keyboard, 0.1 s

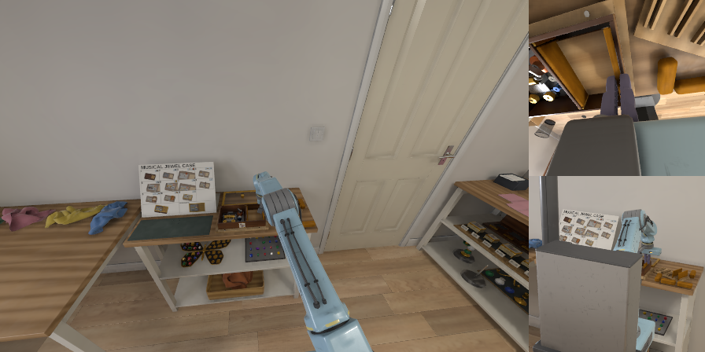R -10 657 738, -1 99 12, 99 0 10, 5. Base. Camera 1534, 0 52 85, 100 0 0

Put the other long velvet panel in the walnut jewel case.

> f2 x5
